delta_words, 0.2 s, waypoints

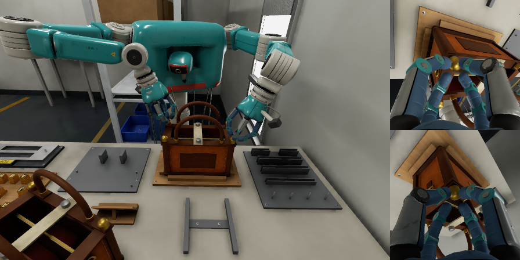R -92 298 558, 36 93 0, 93 -36 4, 19, tips 0 -16 123, 16 0 123, 0 16 123, -16 0 123. L 133 299 459, -36 93 0, -40 -16 -90, 19, tips 0 16 123, 16 0 123, 0 -16 123, -16 0 123. Base. Camera 1306, 1 53 85, 100 -3 0

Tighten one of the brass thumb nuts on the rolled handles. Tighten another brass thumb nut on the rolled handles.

R left 1 tipnear 10 ccw 25 open 1t500501500i500500500m500500501r500500500 L right 0 tipaway 10 ccw 25 open 1t500500500i500500500m500500500r500500500 B500500500
